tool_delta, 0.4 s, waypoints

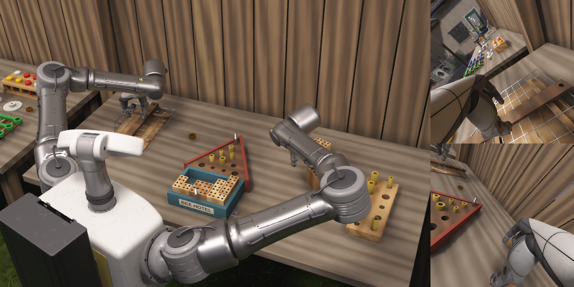R 194 1069 1367, -1 100 0, -1 0 100, 48, tips 11 7 134, 16 96 135, 7 47 80, -11 44 71. L -348 1117 1697, 0 100 0, 95 0 -32, 25, tips 14 -22 134, 17 -79 136, 6 -47 80, -11 -44 71. Base. Camera 1188, -3 60 80, 100 4 0

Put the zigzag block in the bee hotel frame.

R425482520501499481501t500500500i500500500m500500500r500500499 L500500500500500500501t500500501i500500500m500500500r500500500 B500500500
